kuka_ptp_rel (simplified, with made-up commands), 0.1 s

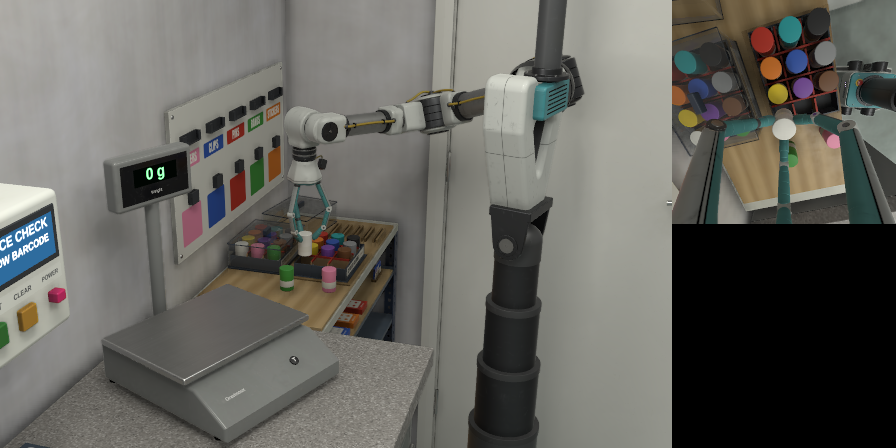R joints 69 20 -81 95 70 -93 -78, 566 10 117, 0 0 -100, -88 47 0, 30, tips 0 -21 199, 19 11 199, -19 11 199. Torso joints 504. Base. Camera -603 1605 878, 52 -78 -35, -83 -56 0

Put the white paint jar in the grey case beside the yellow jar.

PTP_REL {A1 -0.28, A2 -0.06, A3 -0.20, A4 -0.26, A5 -0.30, A6 0.34, A7 -0.13}
GRIP(15.3)
